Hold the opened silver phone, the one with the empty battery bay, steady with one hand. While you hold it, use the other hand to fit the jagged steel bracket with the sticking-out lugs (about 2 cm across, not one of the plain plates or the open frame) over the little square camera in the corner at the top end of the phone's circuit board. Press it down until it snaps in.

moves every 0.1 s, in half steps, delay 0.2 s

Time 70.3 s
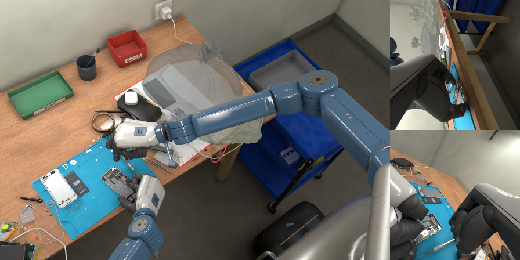C558 R470816410464593499407465508000t530562614i525566676m509562606r486557594l469555585e624737432 L484828383441566546439500421038t520476676i521395678m509438594r486441584l470442576e452762236

R507494507504516487500
hold
hold
hold
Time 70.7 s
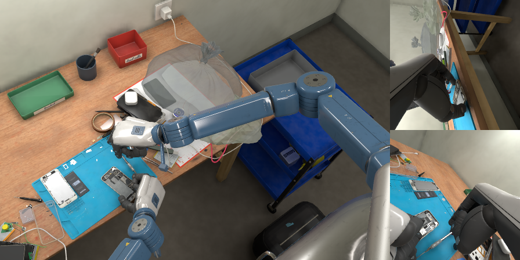C558 R472815412475597506406474522000t530562614i525566676m509562606r486557594l469555585e621738431 L484828383441566546439500421038t520476676i521395678m509438594r486441584l470442576e452762236

hold
hold
R499500496499492510500
R499504492498482518500
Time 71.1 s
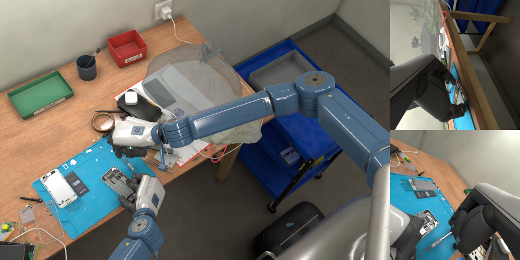C558 R472815412475597506406474521000t530562614i525566676m509562606r486557594l469555585e621737431 L484828383441566546439500421038t520476676i521395678m509438594r486441584l470442576e452762236

R501508492499476524500
R499504492499474526500
R501508492498472529500
R499508492498472529500
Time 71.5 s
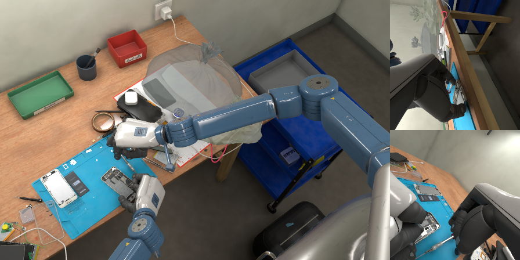C558 R471816411463593502408463509000t530562614i525566676m509562606r486557594l469555585e625740431 L484828383441566546439500421038t520476676i521395678m509438594r486441584l470442576e452762236

R499512492496472529500
R497514490496474529500
R499520492498474529500
R499526490497474527500
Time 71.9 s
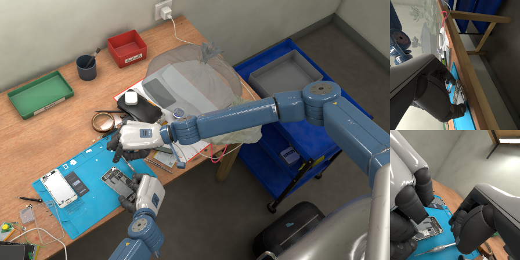C558 R469817409446584492416446492000t530562614i525566676m509562606r486557594l469555585e629745429 L484828383441566546439500421038t520476676i521395678m509438594r486441584l470442576e452762236

R499530494497478523500
R499534496498484516500
R501528496499492508500
R502518498
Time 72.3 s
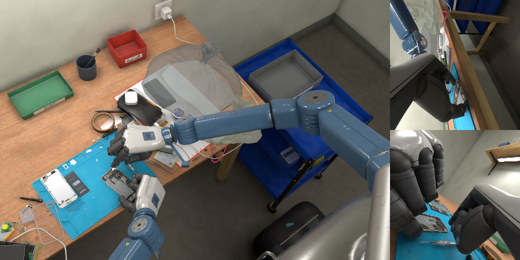C558 R468823407435573480430432479000t530562614i525566676m509562606r486557594l469555585e627752425 L484828383441566546439500421038t520476676i521395678m509438594r486441584l470442576e452762236

R500510500
R502510498
hold
Ri499502501
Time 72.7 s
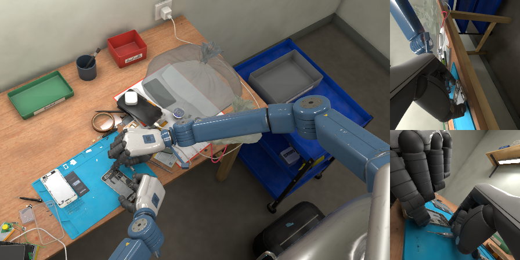C558 R467827406434572479432431478000t530562614i525566676m509562606r486557594l469555585e625755422 L484828383441566546439500421038t520476676i521395678m509438594r486441584l470442576e452762236

hold
R502502500
hold
Ri500499500
